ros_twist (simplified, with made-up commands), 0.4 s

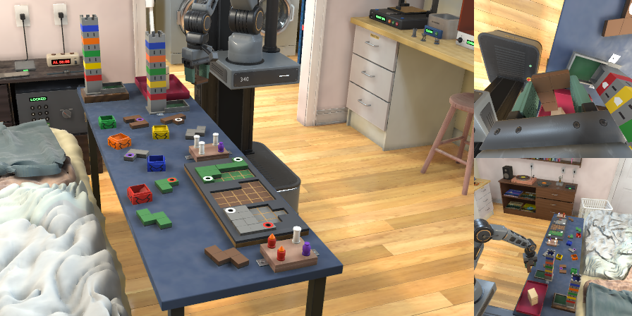R 353 -299 107, -1 0 -100, 43 -90 0, 55. Base. Camera 2216 -902 707, -84 34 -42, 37 93 3

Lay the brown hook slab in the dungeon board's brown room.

twist: {linear: {x: 0.131, y: 0.025, z: -0.036}, angular: {x: 0.02, y: -0.01, z: -0.72}}
gripper: {position: 0.044}
cmd_vel: {linear: {x: 0.000, y: 0.000}, angular: {z: 0.000}}
